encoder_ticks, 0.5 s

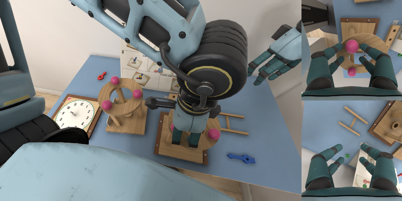R joints 129 42 -115 94 -62 91 94, 483 -202 250, 0 0 -100, -66 75 0, 40, tips 18 -29 131, 19 28 131, -19 27 130, -19 -28 131. L joints 146 15 -107 127 -43 59 102, 247 -19 205, 2 -8 -100, 98 18 0, 38, tips 18 27 131, 19 -28 131, -19 -27 131, -19 27 131. Torso joints 542. Head 21 58. Camera 117 24 517, 49 19 -85, 36 -93 0
3517,2526,740,3112,1341,3087,3121,40,18,-29,131,19,28,131,-19,27,130,-19,-28,131,3714,2220,831,3491,1562,2718,3208,38,18,27,131,19,-28,131,-19,-27,131,-19,27,131,542,2290,2709

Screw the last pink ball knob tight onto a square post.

3517,2526,740,3113,1341,3086,3121,40,18,-28,131,19,28,131,-19,27,130,-19,-28,131,3869,2158,732,3491,1677,2661,3851,38,18,27,132,19,-27,131,-19,-27,131,-19,27,131,542,2290,2709
